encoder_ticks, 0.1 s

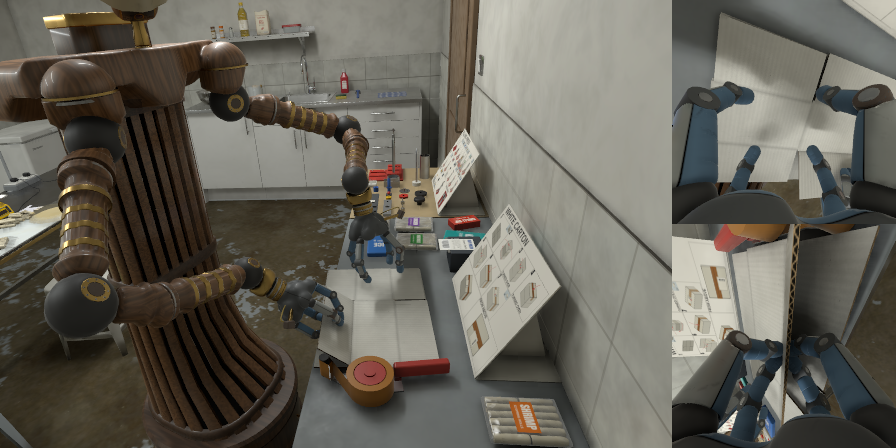R joints 51 68 -134 125 -11 -58 -45, 584 -53 802, 70 36 -62, -71 43 -55, 3, tips 0 -12 171, 12 1 172, 1 11 171, -11 -2 171. L joints 59 70 -108 121 51 -73 -117, 610 185 842, 28 -11 -96, 95 -9 29, 122, tips 0 72 179, 68 0 179, 0 -69 179, -68 0 179. Torso joints 353. Base. Camera 1046 -855 1544, -44 79 -43, 89 45 -7
2625,2826,523,3470,1921,1385,1531,3,0,-12,171,12,1,172,1,11,171,-11,-2,171,2716,2845,815,3423,2625,1213,712,122,0,72,179,68,0,179,0,-69,179,-68,0,179,353,0,0,2048

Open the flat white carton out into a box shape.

2623,2827,524,3470,1923,1384,1530,0,0,1,162,-13,0,152,0,-12,153,13,0,153,2824,2832,779,3473,2600,1265,707,114,0,68,179,63,0,179,1,-64,179,-63,0,179,353,0,0,2048
